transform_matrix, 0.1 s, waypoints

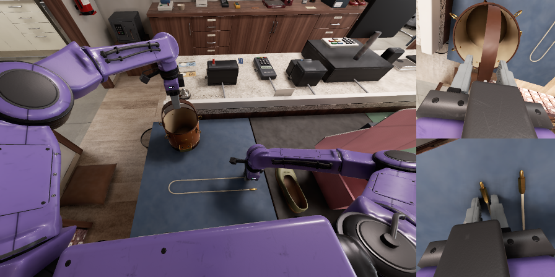R 346 -223 837, 0 0 -100, -99 15 0, 20. L 610 79 1106, 0 0 -100, -99 -10 0, 44. Base. Head -6 56. Camera 121 -7 1530, 56 -6 -83, -10 -99 0
right matrix: -0.147 -0.989 -0.003 0.346 -0.989 0.147 -0.003 -0.223 0.003 0.002 -1.000 0.837; gripper: 0.020
left matrix: 0.102 -0.995 -0.001 0.610 -0.995 -0.102 0.001 0.079 -0.001 0.001 -1.000 1.106; gripper: 0.044
base: 0.000 0.000 0.000
head: -0.104 0.976

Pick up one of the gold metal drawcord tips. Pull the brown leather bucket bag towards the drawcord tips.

right matrix: -0.152 -0.988 0.001 0.346 -0.988 0.152 0.002 -0.223 -0.002 -0.001 -1.000 0.835
head: -0.104 0.974
